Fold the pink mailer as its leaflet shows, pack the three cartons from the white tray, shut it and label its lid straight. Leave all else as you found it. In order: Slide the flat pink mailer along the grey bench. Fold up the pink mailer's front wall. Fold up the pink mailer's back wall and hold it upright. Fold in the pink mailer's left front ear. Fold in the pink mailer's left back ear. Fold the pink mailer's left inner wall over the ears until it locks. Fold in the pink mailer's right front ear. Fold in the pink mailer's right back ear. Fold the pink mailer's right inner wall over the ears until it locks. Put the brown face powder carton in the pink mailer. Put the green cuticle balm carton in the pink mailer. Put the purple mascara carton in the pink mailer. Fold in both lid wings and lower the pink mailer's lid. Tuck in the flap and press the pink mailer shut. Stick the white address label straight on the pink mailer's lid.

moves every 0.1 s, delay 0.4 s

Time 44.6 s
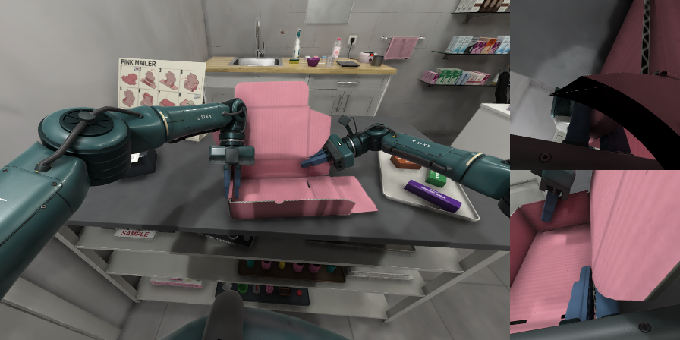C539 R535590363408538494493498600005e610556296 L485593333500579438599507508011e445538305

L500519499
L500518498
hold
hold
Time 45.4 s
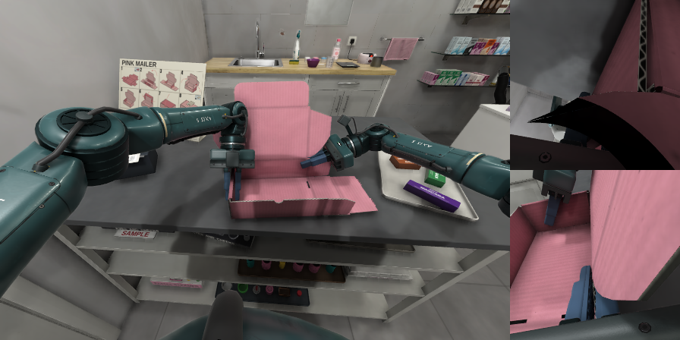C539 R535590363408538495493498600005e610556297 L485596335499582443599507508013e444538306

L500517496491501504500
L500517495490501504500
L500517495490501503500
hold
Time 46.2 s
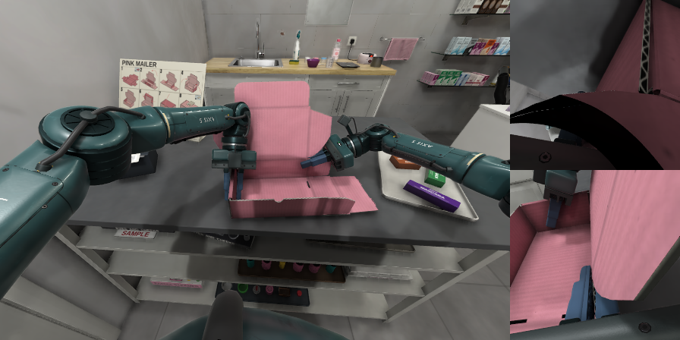C539 R535590363408538495494498600004e610556297 L485597336495584445599512511020e445537306

L501494495492502492500
L501495496
hold
L500499499498500499500
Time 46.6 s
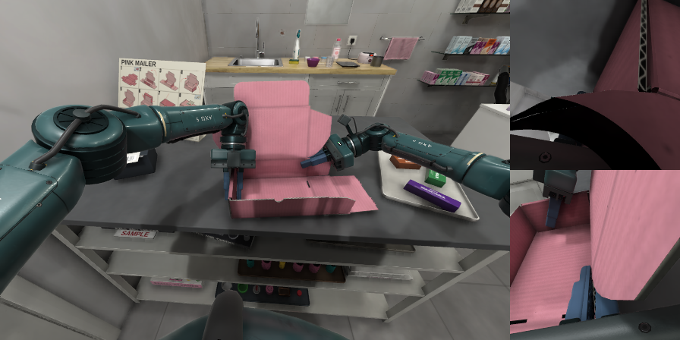C539 R535590363408538494493498600004e610556296 L485596334500582443599506509020e442537305

hold
hold
L500502502513501501504
L499503504526501502500
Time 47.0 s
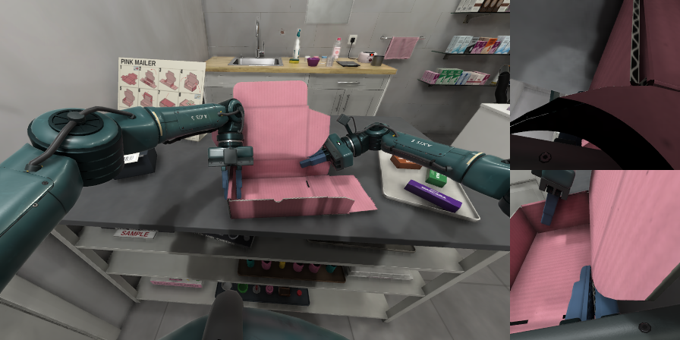C539 R534590363408538494493498600004e610556296 L486594333504579439600501508020e442538305

L498501504530501502500
L499501505530501502500e474464488
L500501506530501502500e479465486
L499500506530501501500e484467485
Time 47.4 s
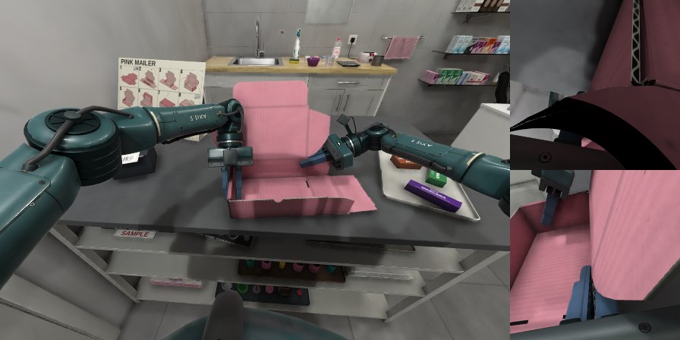C539 R534590362407537494493498600004e610556296 L485595334503586449600500507024e434532304

L499499506530501501500e490470485
L500498505528500502476
L500499503518500501500
L500500501
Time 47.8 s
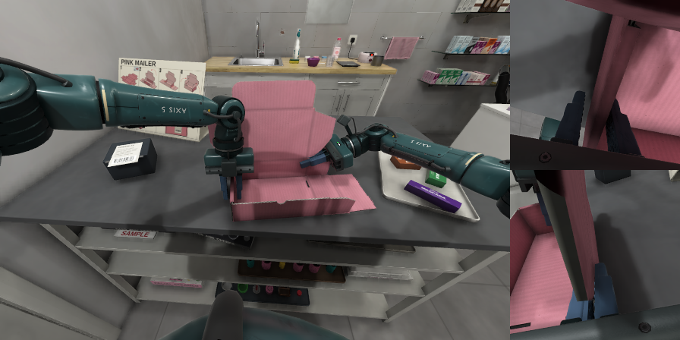C539 R534590362407537493492498600003e610556296 L485595336500600493600500506024e425517298

hold
hold
hold
R502500500501500499522
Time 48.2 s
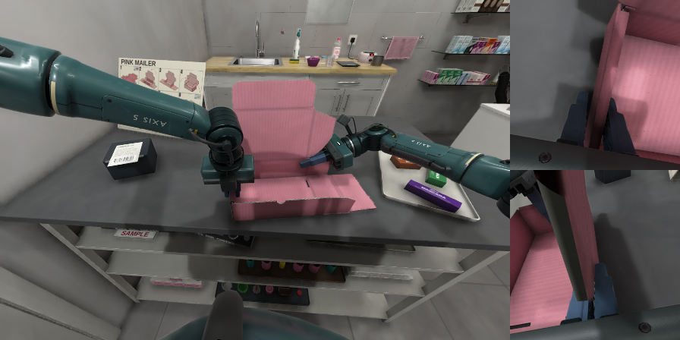C539 R534590362407537494492498600003e610556296 L485594338499596526600500505010e424509295

hold
hold
hold
hold
hold
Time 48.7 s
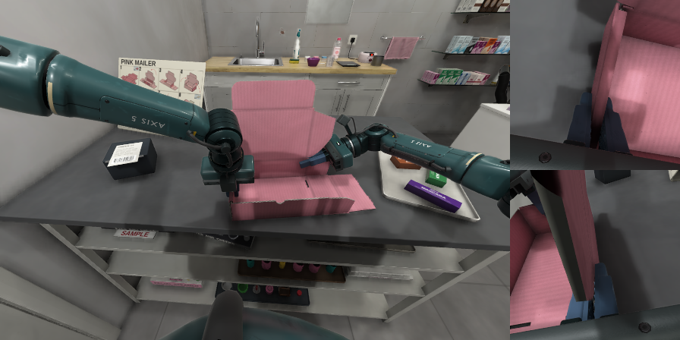C539 R534590362408538494493497600010e610556296 L485594338499597526600500506009e424509295

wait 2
R519493502
R538485503
R546481503
R541483500502498499475 L499500500
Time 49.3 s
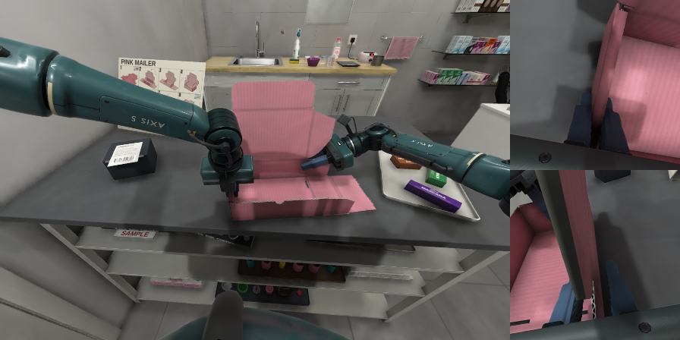C539 R535590362408538494492497600025e610556296 L485594338499597525600500506009e424509295

R523489486511493491500 L495499500
R502495471522487482500 L489498501501501500500
R486498463527484478500 L479498501
R477498461527482478500 L470499501500501500500
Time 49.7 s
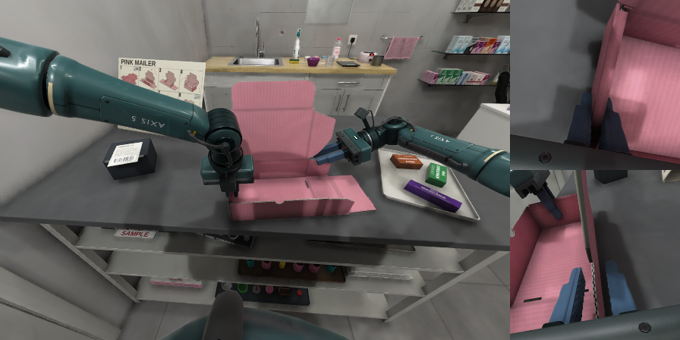C539 R550583363408538494492497600025e613553293 L485594338499597525600500506009e424509295

R468499459525478479500 L464500502500502500500
R461500458522474481500e496487505 L462500503500502500500
R460501457519472483500e491487513 L463500503
R463501457518471483500e486486518 L467500502500501500500
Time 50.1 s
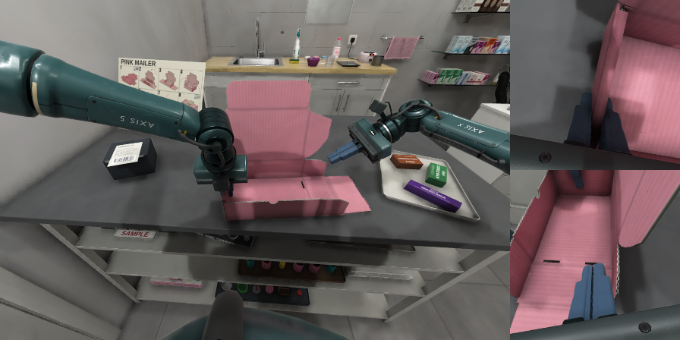C539 R549581351422563493469471591000e620546284 L478594338499597526600500504009e417509292

R472501458517470483500 L476501501
R481501459517469483500 L485501500500501500500
R489500461517469483500 L493501500
R494499464516471484500
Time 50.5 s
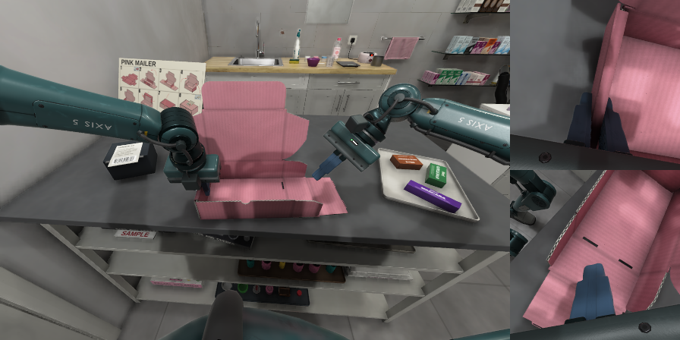C539 R533581333446584491429460558000e617542289 L462595340499597526600500502009e404511286

R497499478510482490500
hold
hold
hold
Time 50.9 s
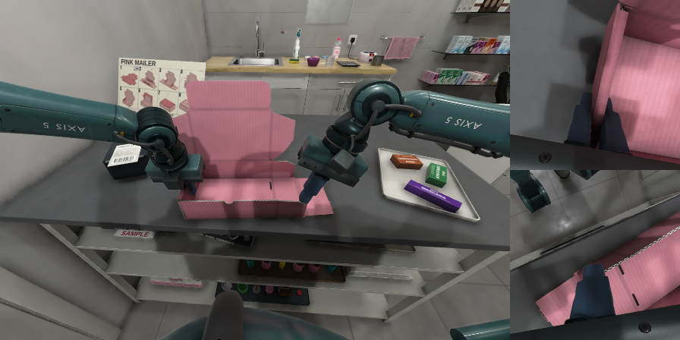C539 R525581315473596497404474509000e610535296 L456594340500597526600500501009e401511285

R500515500
R500530500
R499536500e501512501 L500500501
R499532499
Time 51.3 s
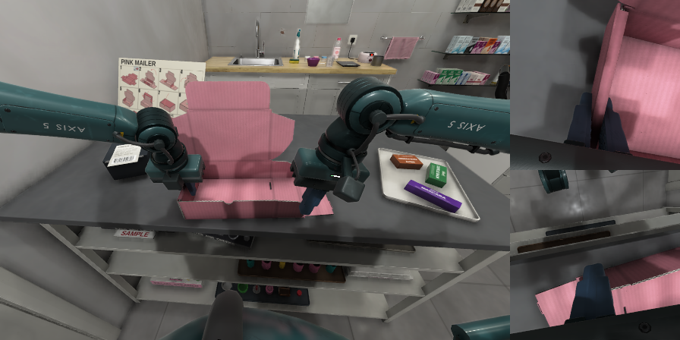C539 R525580312479598500402479497000e609534297 L456594340500597525600500501009e401511285

R500520499
hold
hold
hold
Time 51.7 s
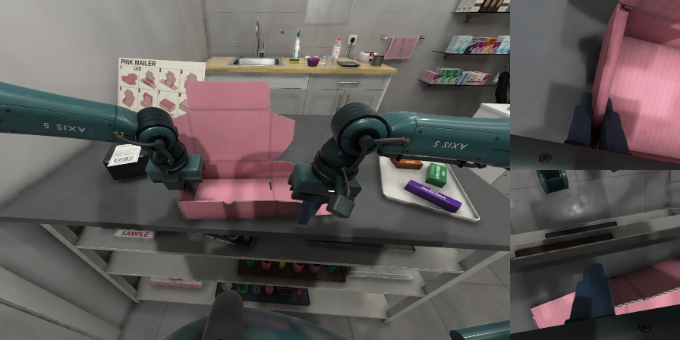C539 R525593312479598500402479498000e610540297 L456595340500597526600500501009e401511285

hold
R500502513
R500504526
R502503531
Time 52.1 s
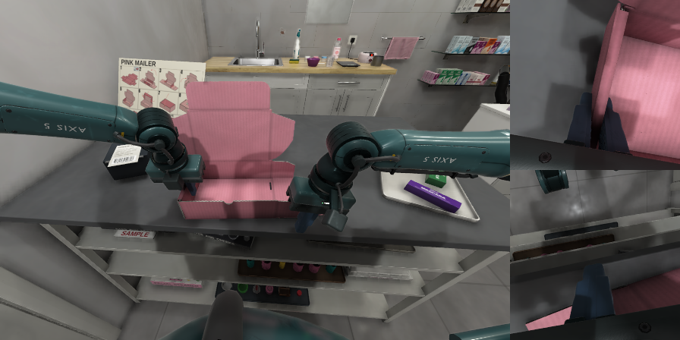C539 R525596311479598500402479498000e610541297 L456595340500597526600500501009e401511285

R503501531 L500500500
R498500530
R491500528
R483500525
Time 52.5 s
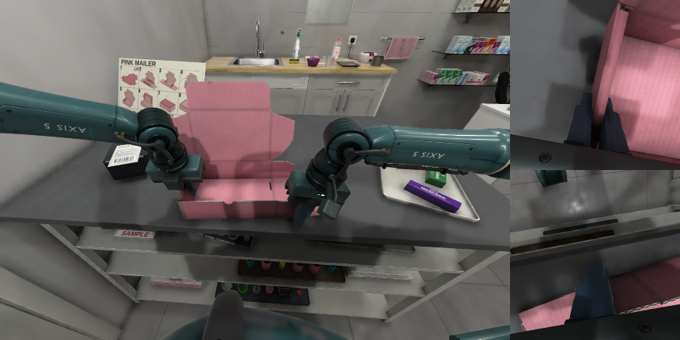C539 R525597320479598500402479498000e608542298 L456595340500597525600500501009e401511285

R477500520e476495517
R472499512e475495517 Le501498499
R470499505
R471500496
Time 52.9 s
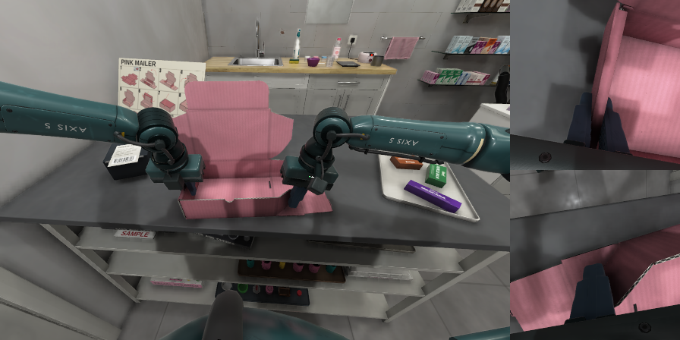C539 R522597332479598499402479498000e602542304 L456595340499597526600500502009e401511285

R473500488
R476500481
R480500478
R489500485
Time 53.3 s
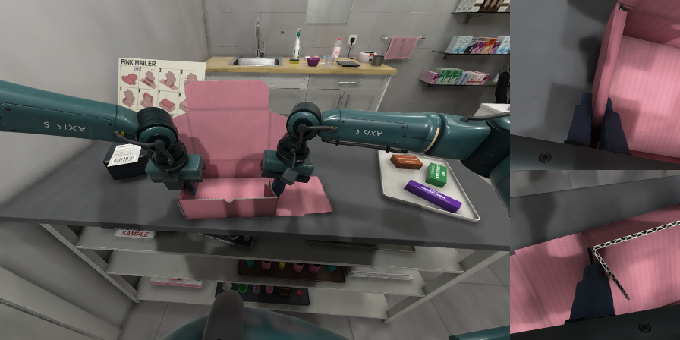C539 R510597335480598500402480498000e592541310 L456594340499597526600500501009e402511285

R498497496
R505482507
R511467515500500501500
R518464519501501504500
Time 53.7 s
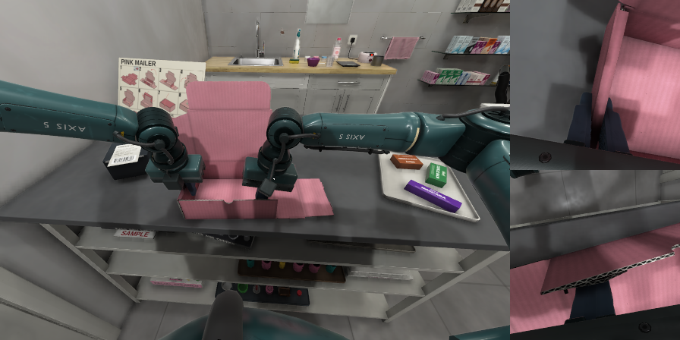C539 R502597328480598500402480498000e586540313 L456594340500597525600500500009e401511285

R525471520503502509500
R531484521506502515500
R535497521507502520500e551514465
R536506522504502520500e546520464
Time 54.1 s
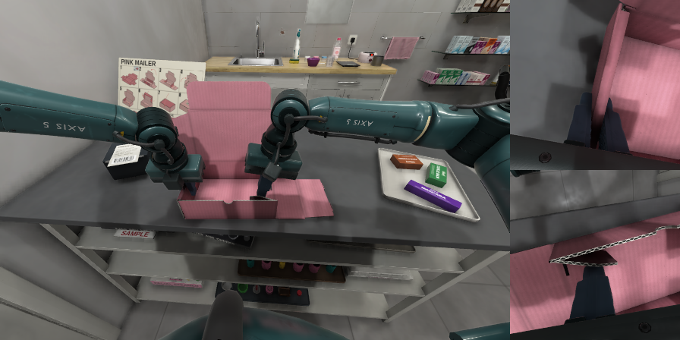C539 R506586333477597501403477498000e590537311 L456594340500597526600500500009e402511285

R534511522501500519500e534521469
R532517523497497517500
R530521524494496515500
R526521527494496513500
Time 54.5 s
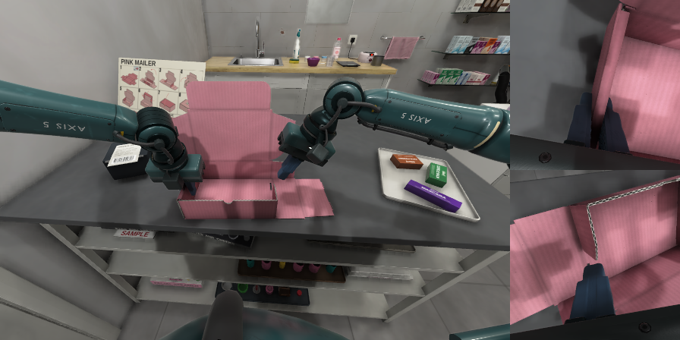C539 R520583342452587509412452498000e610542297 L456594340500597526600500501009e401511285

R521519531496496511500
R508515537498497506500
R494511540
R475506526500500500500
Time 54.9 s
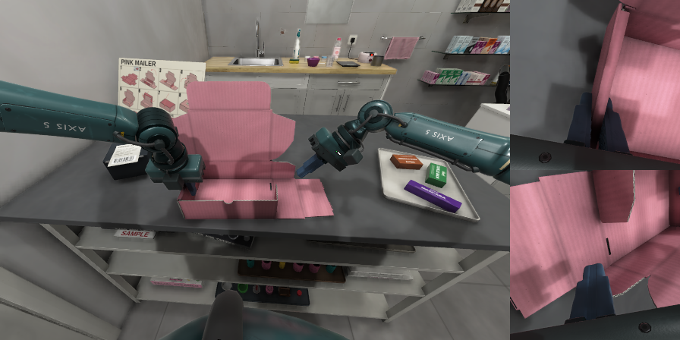C539 R534591353433574502426433499000e615551291 L456595340500597526600500501009e401511285

R463503506
R473500486501501499500
R490500473503503497500
R497501470507507495500e526488479
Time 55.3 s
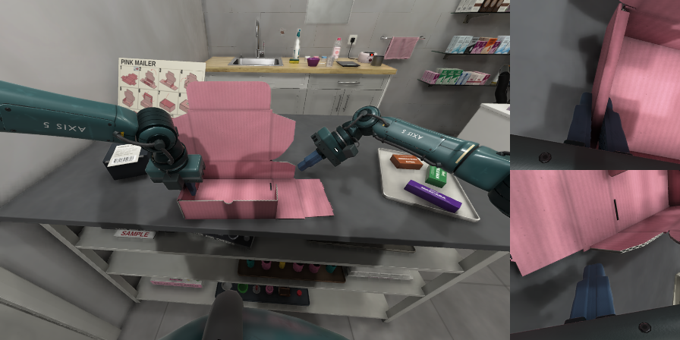C539 R532596367429570498430429499000e605555301 L456595340500597525600500501009e401511285

R493501472511510492500e523486480
R486501475513510488500e513485489
R481501479512509485500
R476501485510507483500
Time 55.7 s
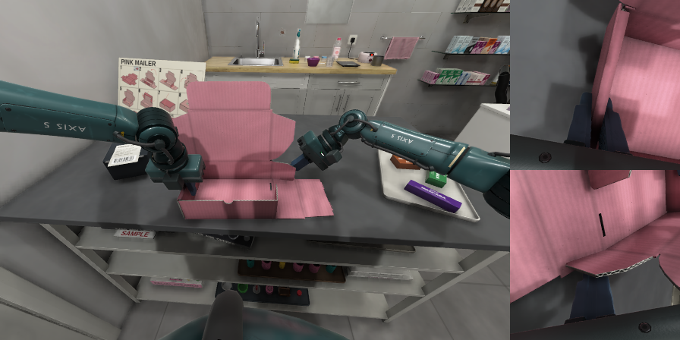C539 R525597358432573506427432499000e609553297 L456595340500597525600500500009e401511285

R473501491509505483500
R472501499508504483500
R472501507508504483500
R473500515508503484500
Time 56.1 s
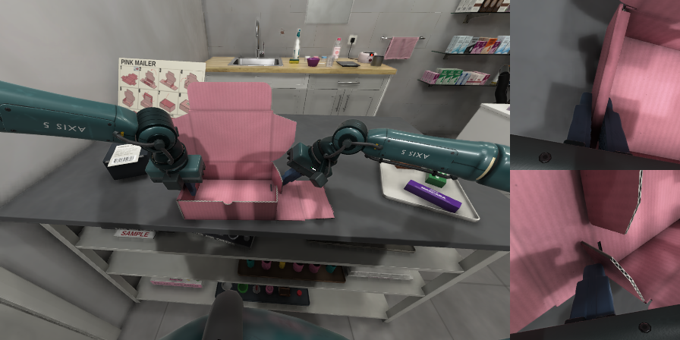C539 R517597349451582528414449498000e609547298 L456594340500597525600500500009e401511285

R477499519507502487500
R486499514504501493500
hold
hold
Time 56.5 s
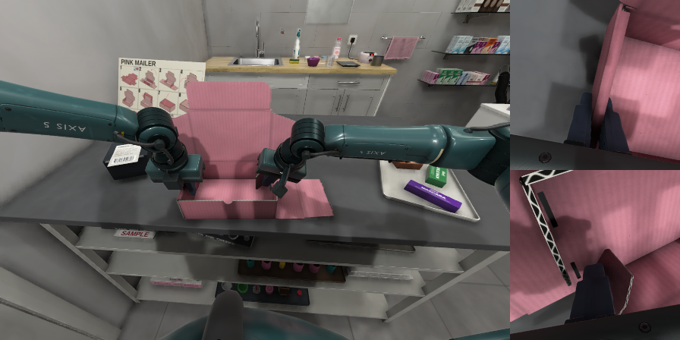C539 R505597352474588540404473498000e591542310 L456594340499597526600500501009e402511285

R501500500500500500500
hold
R501498499
R505486495500500501500
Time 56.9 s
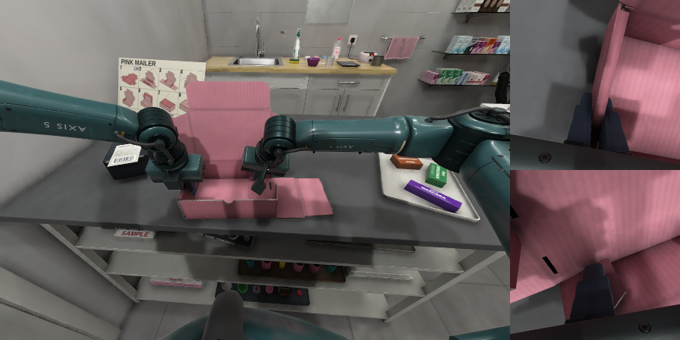C539 R501597355480588543402479498000e585541313 L456594340500597526600500501009e401511285

R510472490500500503500
R513465487500500504500
R515467486500500502540
R530479485501500496540e523486485
R546491483503501490540e529487480
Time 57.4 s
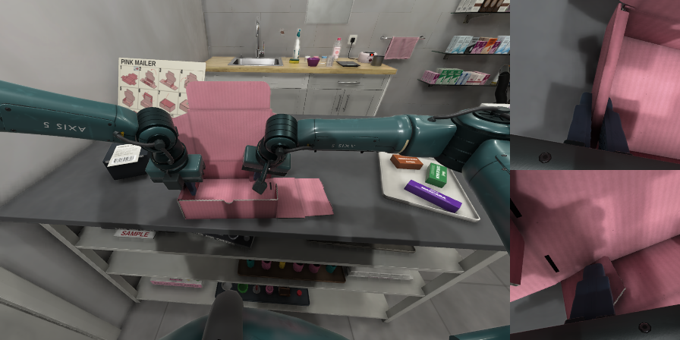C539 R503593354479588543402478498000e588538312 L456594340500597526600500501009e402511285

R554499485503501488540
R555503491503500489535
R555507500502500492500
R554511507502501494500
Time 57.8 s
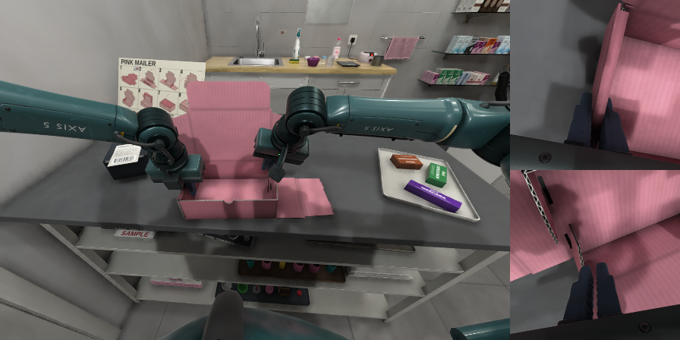C539 R514581347481587545402480498016e599533305 L456595340500597526600500501009e402511285

R554513511503501496500
R553513512503500496500
R553512511503500496500
R549511510503500497500
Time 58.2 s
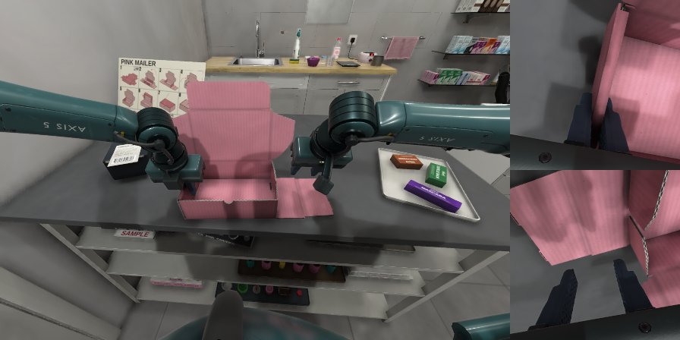C539 R537583345493587548400493498052e614535292 L456595340500597526600500501009e401511285

R531507506
hold
R500500500
R499500500
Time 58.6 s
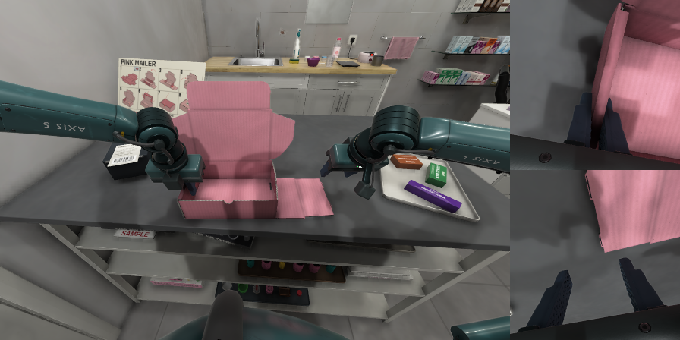C539 R560588349498585552400499498055e625541277 L456594340500597526600500501009e401511285

R500502500
R498511500 L500500500500500498500
R495521499500501500500 L499500500500500496500
R493526499e495502508 L499500500500500495500
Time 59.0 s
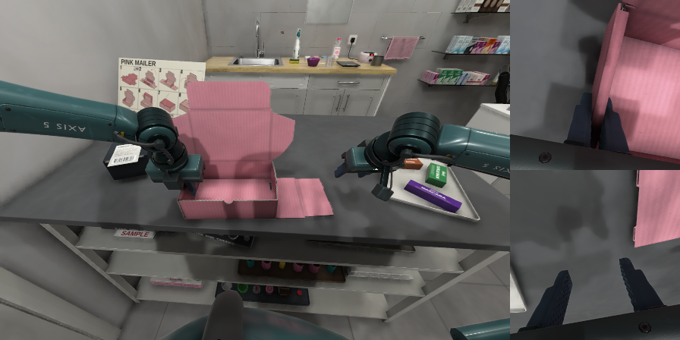C539 R566589350498585553400500498055e626541275 L456595340500597526600500501009e401511285

R492524499 L499499500501500495500
R490513500
R488504499
R488496500
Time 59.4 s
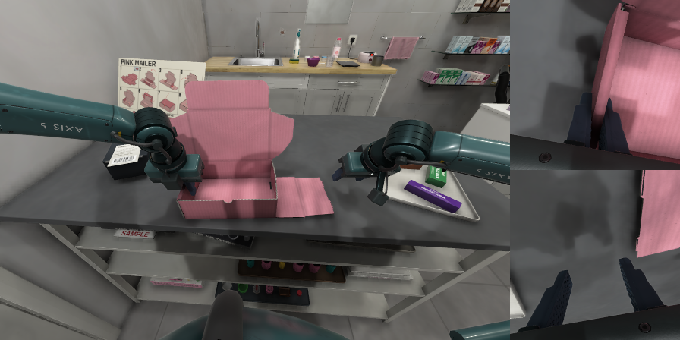C539 R564596350499585553400500499055e625543277 L456595340503597525600497501009e399512284

R489492500
R489489499
R488488499 L503500501500500498500
R485488499 L504500501500500499500
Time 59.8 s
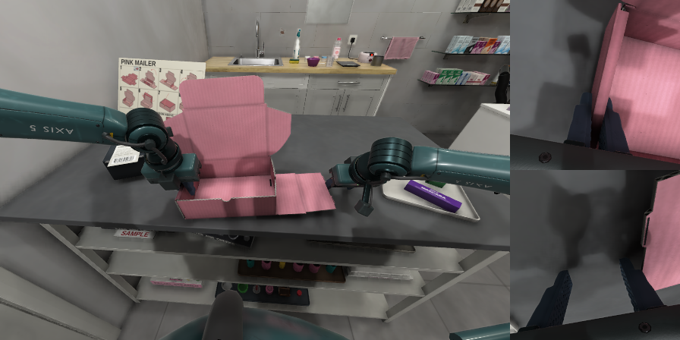C539 R560601350499585553400500499054e623543281 L455594340506596526600494501009e398512283

R480489499 L505499501501500501500
R478490499 L505499500501500501500
R479490499500500500522 L505499500501501501500
R486490496501500499500 L504500501501501501500
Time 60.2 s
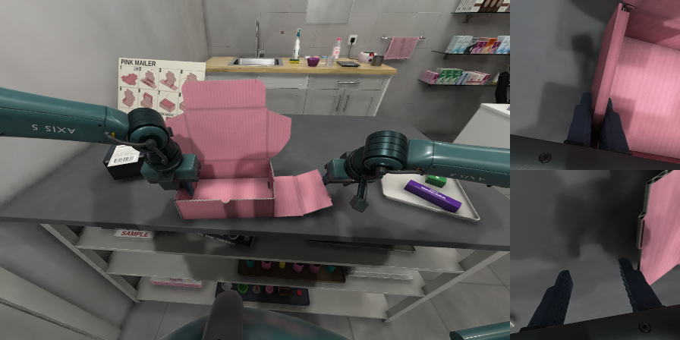C539 R556596350499585553400500499053e621541284 L455595340503597525600496501009e399512284

R491488494503500499500 L504500501
R487483495
R479478497501499500500
R473478499e481484518
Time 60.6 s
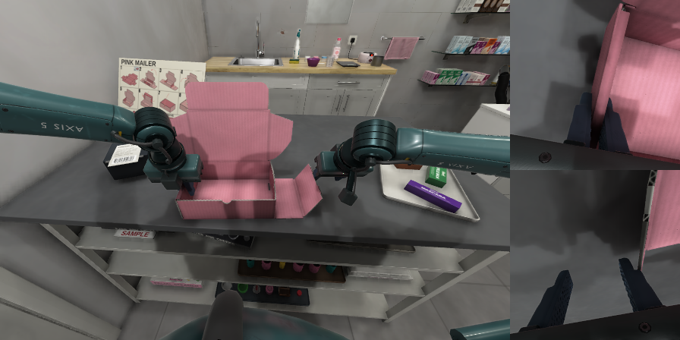C539 R548591350499584554400499499062e617539289 L456595340499597525600500501009e401511285

R471482499
R469486499
R466490499
R465495498
